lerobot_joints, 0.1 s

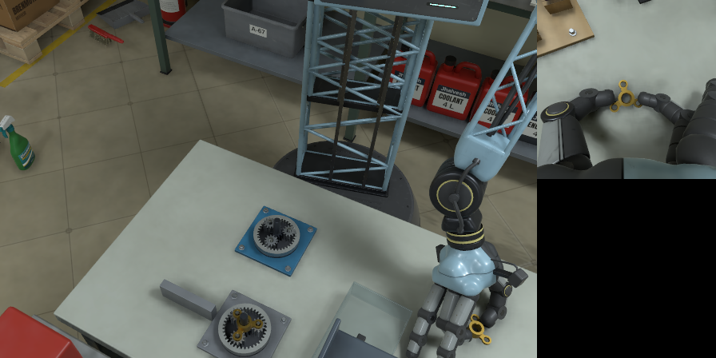R joints -40 60 -25 111 -43 -34 122, 740 290 10, 46 34 -82, 71 -69 11, 35, tips 0 -31 158, 30 125 157, 0 28 160, -30 125 157. Torso joints 695. Camera 1208 16 903, -62 -14 -77, -23 97 0
{"j1.pos": -39.9, "j2.pos": 60.1, "j3.pos": -24.6, "j4.pos": 110.7, "j5.pos": -43.2, "j6.pos": -33.9, "j7.pos": 121.7, "grip.pos": 23, "thumb_x.pos": 0.0, "thumb_y.pos": -30.6, "thumb_z.pos": 157.8, "index_x.pos": 30.3, "index_y.pos": 124.9, "index_z.pos": 156.6, "middle_x.pos": 0.0, "middle_y.pos": 27.9, "middle_z.pos": 160.2, "ring_x.pos": -30.3, "ring_y.pos": 124.7, "ring_z.pos": 156.7, "t1.pos": 694.8}

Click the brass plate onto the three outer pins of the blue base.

{"j1.pos": -39.8, "j2.pos": 60.4, "j3.pos": -24.5, "j4.pos": 110.5, "j5.pos": -43.0, "j6.pos": -34.0, "j7.pos": 121.6, "grip.pos": 23, "thumb_x.pos": 0.0, "thumb_y.pos": -31.1, "thumb_z.pos": 157.5, "index_x.pos": 30.3, "index_y.pos": 124.8, "index_z.pos": 157.1, "middle_x.pos": 0.0, "middle_y.pos": 28.2, "middle_z.pos": 160.4, "ring_x.pos": -30.3, "ring_y.pos": 124.7, "ring_z.pos": 155.9, "t1.pos": 694.8}
